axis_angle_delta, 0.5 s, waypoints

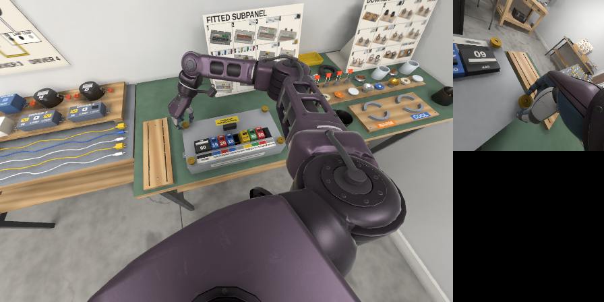R 487 -78 930, 0 0 -100, -25 97 0, 22, tips 13 16 104, 13 63 105, 5 37 62, -9 33 55, -18 33 51. Base. Camera 107 -34 1377, 41 -23 -88, -50 -87 0

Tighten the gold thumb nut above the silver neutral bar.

position: 0.0 0.0 0.0; gripper: 0.0; thumb: 0.1 1.9 -0.4; index: 0.2 -2.2 -0.5; middle: 0.0 0.0 -0.1; ring: 0.0 0.1 -0.1; little: 0.0 0.0 -0.1
